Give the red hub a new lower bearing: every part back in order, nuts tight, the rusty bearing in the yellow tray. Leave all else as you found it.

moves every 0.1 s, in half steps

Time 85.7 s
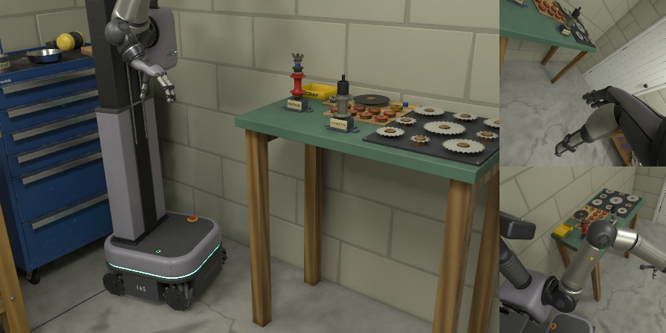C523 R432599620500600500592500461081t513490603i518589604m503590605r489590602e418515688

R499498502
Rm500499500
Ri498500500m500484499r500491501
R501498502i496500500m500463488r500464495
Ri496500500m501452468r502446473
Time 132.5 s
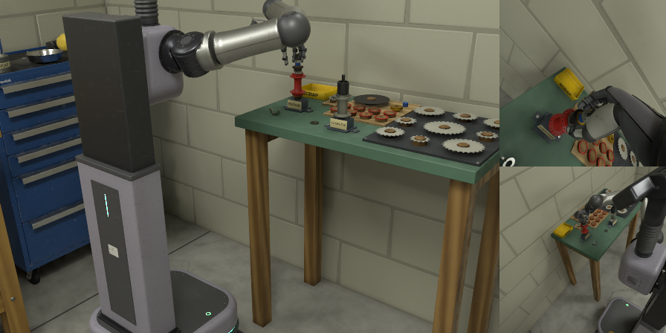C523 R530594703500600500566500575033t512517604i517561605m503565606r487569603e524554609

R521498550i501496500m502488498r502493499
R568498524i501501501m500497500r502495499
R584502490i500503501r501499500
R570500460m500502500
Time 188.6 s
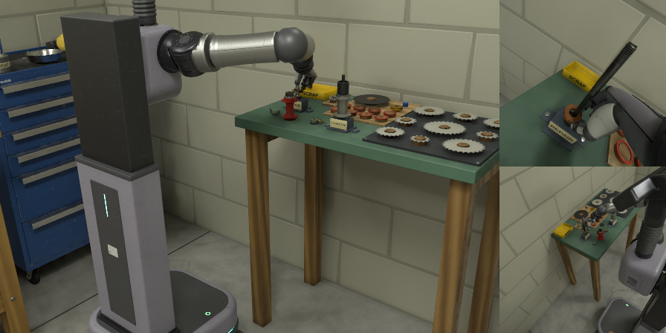C523 R538619700473593523566500575009t510525603i513554605m506537554r492534549e523563599

R493478502
R491478502
Rt508528488r500501499
hold
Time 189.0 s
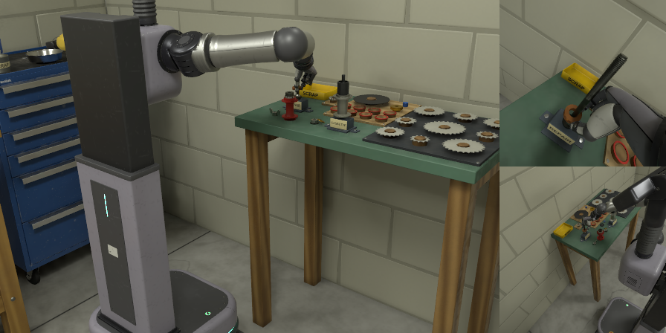C523 R538617700473593523566500575009t510525603i513554605m506538553r492535547e523562599

hold
hold
R491458503t507526490i505472487r500501500
R491422503t507521492i504476489
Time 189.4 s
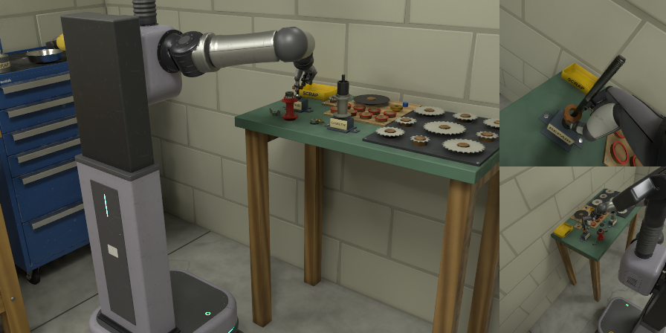C523 R538616700473593523566500575009t511524603i513554605m506538553r492536547e522562599

R491394503t507518494i504478492
R491386502t507516495i503480493
R489384503t507514496i500481493
R487382502t509513496
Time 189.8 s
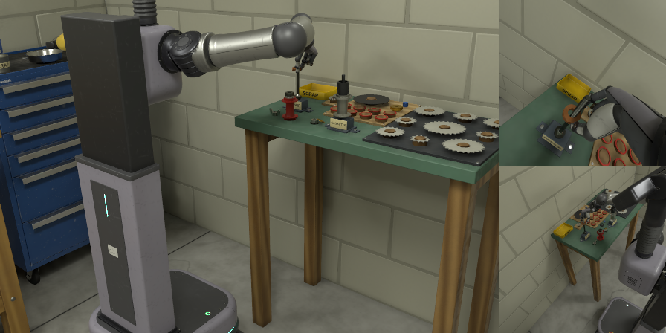C523 R539600700473593523566500575009t510524603i518554606m506538553r492537547e522558598

R489382503t509513497i499483494
R492388506500502500500t508512496i500484494
R499422525498514501500t507513497i501485495e503466532
R513464548495530503500t498507498i501492498
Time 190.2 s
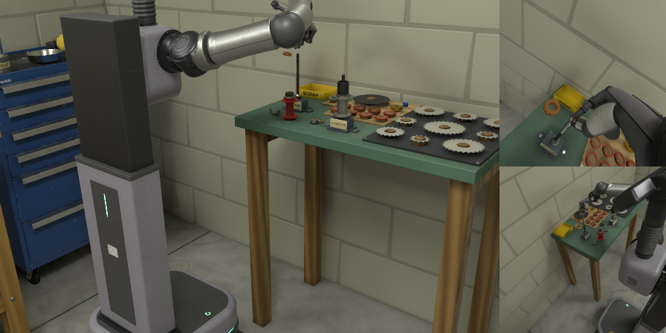C523 R538581701473593524567500574000t518533601i515542601m506538553r492537547e521553600

R527496564493542504500t496503500
R532508570493546502500t495494503i499507504m500499510r500497509
R520508552496534501500t497497503i499504503
Rt498499502i500502502
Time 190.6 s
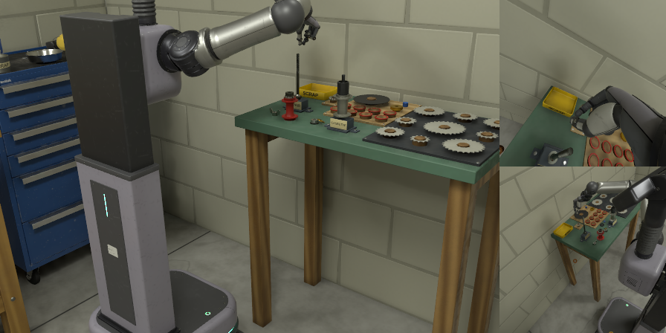C523 R543581712477594526583505556000t514529604i514547605m506536560r492534553e522546612

Rt499503501i500497501
Rt499505500i500495500
Rt499505500
hold
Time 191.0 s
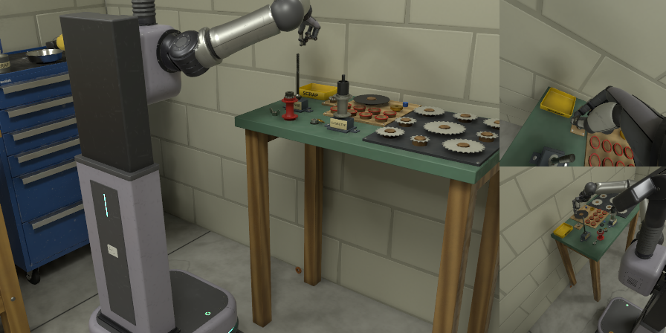C523 R543581713478594526584505554000t513532605i514544606m506537562r492534555e522545614

Rt501508497i502492497m500500499r500500499
Rt501506498i501494498m500500497r500500498
Ri501496498r500500497
Rt500504499i499499500
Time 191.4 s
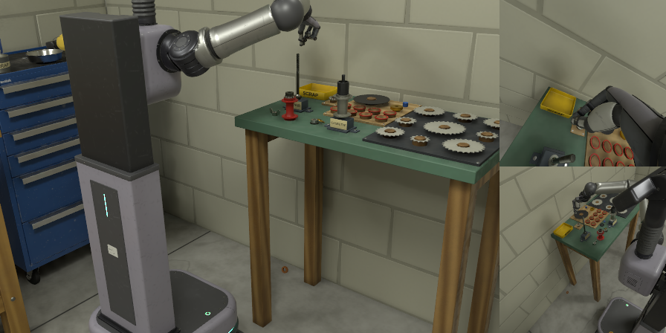C523 R543581713478594526584504554000t512533605i515541605m506537560r492534554e522545614

Rm499500500r500501500
Ri501500500m500500501r500500501
Rt501506498i501497499
Rt501506498m500500499r500500499
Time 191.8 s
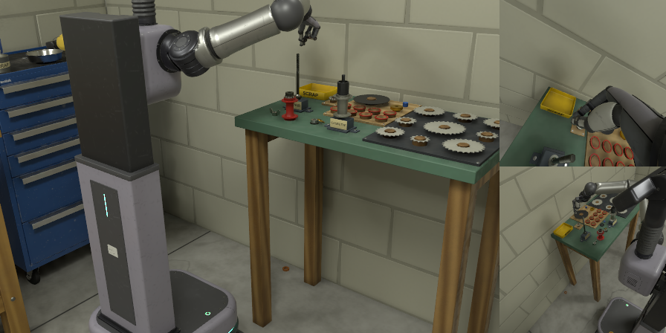C523 R543581713478594526584504554000t512533605i515542605m505537560r492534554e522545614

Rt501505499i500498500m500500499r500500499
hold
Rt501506498i501497498
R495496496i501496498
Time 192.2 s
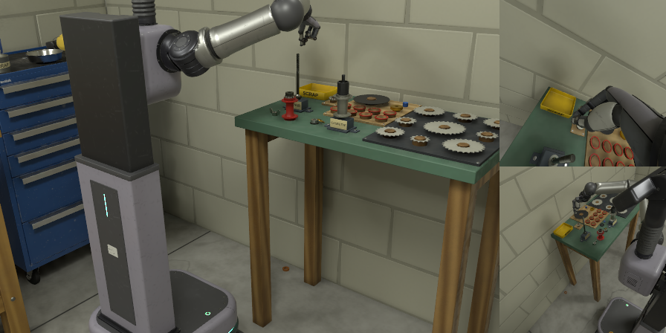C523 R543581713478594526584504554000t512534605i515543605m505537559r492534553e522545614

R476486476t500498499i499503500
R455474453t500485501i498516502m500500502r500500502
R440468436497496497500t500476500i498524500m500500503r500500503
R434470433492490491500i499522500
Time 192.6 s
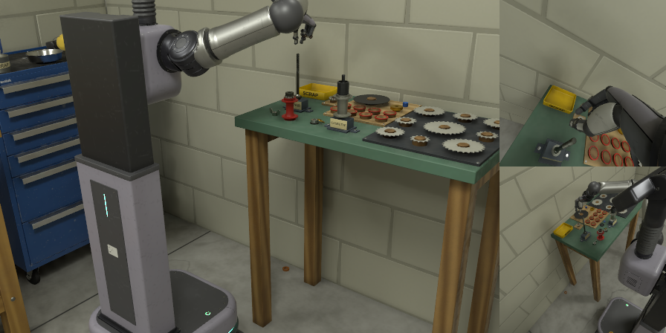C523 R538578707479594526584504554010t512523605i513556607m505537561r492534554e521546607

R437480438486482485500i499513499
R440490443481476480500
R443494446478474477500
R443496446476472474500
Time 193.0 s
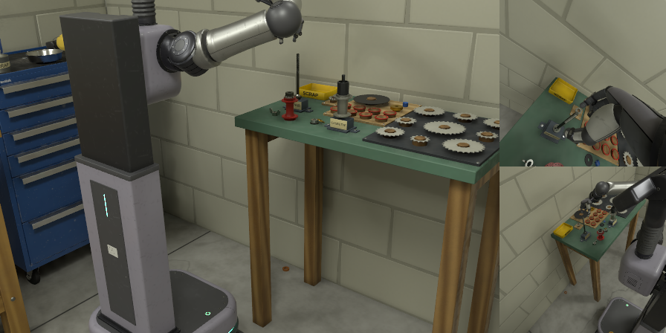C523 R528576696486598515577501563030t512511604i513568606m505537562r492534556e519547600

R443498446476472474500i500499499
R444498448478472477500i500499500
R456500458484480485500t500501500
R471500473490490491500
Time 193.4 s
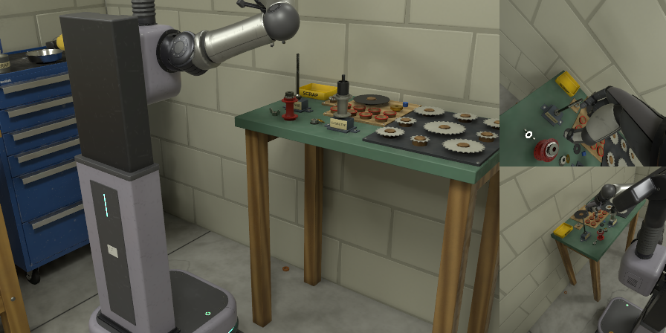C523 R520575687499600502567499575030t512510604i513568605m505537562r492534556e518548595

R484500485
hold
hold
R498498501
hold
